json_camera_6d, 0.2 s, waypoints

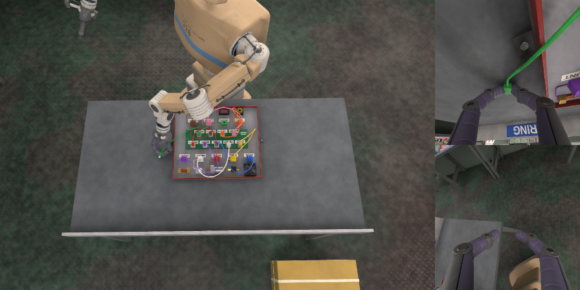R -594 -477 1402, -43 65 62, -8 -72 69, 27, tips 0 -22 146, 0 22 146. L -266 38 1498, -18 74 65, 93 34 -14, 7, tips 0 13 146, 0 -11 145. Base. Camera 1437, 0 -34 -94
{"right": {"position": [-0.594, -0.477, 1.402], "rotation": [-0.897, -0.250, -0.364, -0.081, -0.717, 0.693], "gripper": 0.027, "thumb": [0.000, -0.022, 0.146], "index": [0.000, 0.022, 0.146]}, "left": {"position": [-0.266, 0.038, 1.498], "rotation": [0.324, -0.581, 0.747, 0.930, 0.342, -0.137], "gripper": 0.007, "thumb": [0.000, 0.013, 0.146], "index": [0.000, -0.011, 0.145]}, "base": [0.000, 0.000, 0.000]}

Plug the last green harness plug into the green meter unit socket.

{"right": {"position": [-0.595, -0.478, 1.402], "rotation": [-0.896, -0.244, -0.371, -0.091, -0.716, 0.692], "gripper": 0.027, "thumb": [0.000, -0.022, 0.146], "index": [0.000, 0.022, 0.146]}, "left": {"position": [-0.264, 0.012, 1.456], "rotation": [0.331, -0.586, 0.739, 0.926, 0.352, -0.135], "gripper": 0.000, "thumb": [0.000, -0.007, 0.137], "index": [0.000, 0.012, 0.133]}, "base": [-0.001, 0.000, 0.000]}
